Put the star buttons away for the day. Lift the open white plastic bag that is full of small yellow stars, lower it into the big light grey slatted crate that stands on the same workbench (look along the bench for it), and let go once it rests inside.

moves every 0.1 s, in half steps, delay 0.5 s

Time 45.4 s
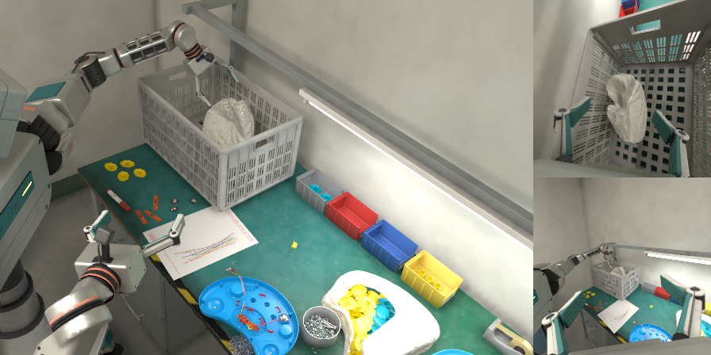C541 R455684430520513597596480483144e406742329 L482755667557582499431548446124e371724631

L537556497
L530552493500500500482
L515542486
L497528482
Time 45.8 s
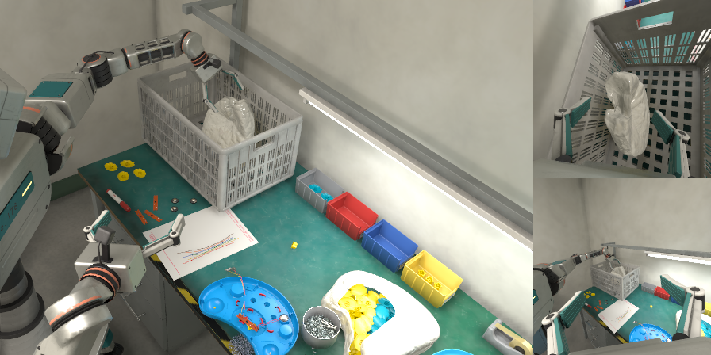C541 R455684430520513597597480483144e406742329 L488764669558581496432546443124e378721629

L489516484
hold
hold
L501500498500500500460
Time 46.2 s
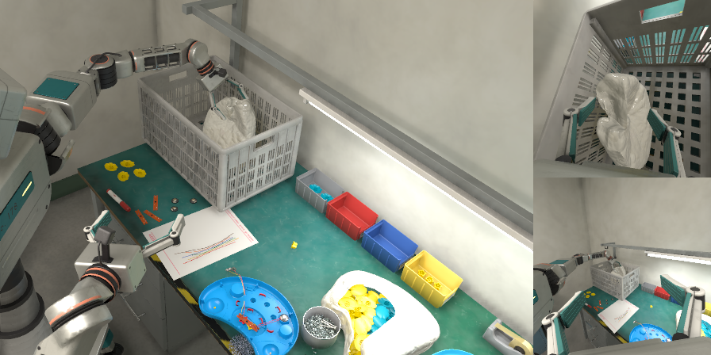C541 R456684430520513597597480483144e406742329 L494772669559581496432546442103e383721628

L500500500498500499460
L500500500498500499460
hold
L500500500500500500460
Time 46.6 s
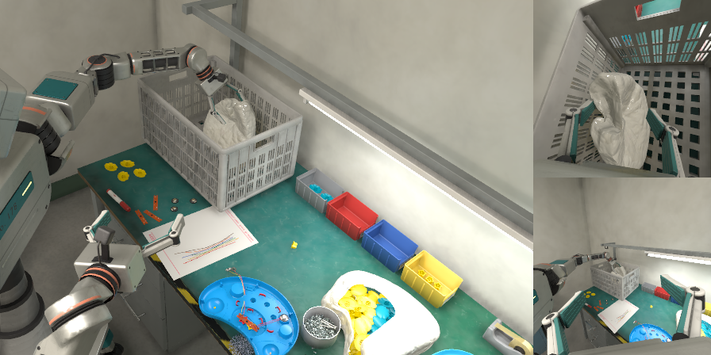C541 R455684430520513597597480483144e406742329 L493775667559581496432546442103e380722629

L500500500500500500460
L500500500500500500460
L500500500500500500490
L500500500500500500495
